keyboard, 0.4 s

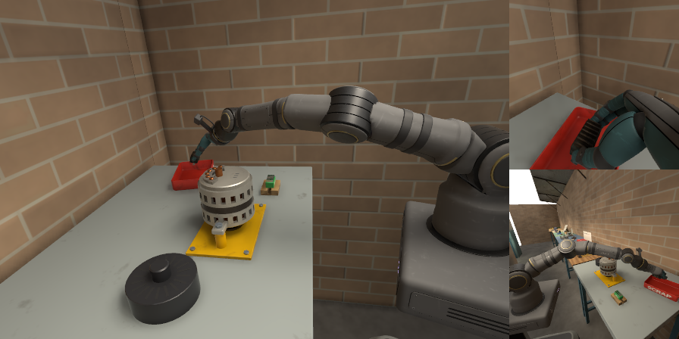R -205 295 829, -70 72 -3, -4 0 100, 37, tips 12 14 105, 14 63 105, 3 64 105. Camera 390, -3 39 92, 100 7 0

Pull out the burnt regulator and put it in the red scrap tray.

> a3 f41 w6 x15
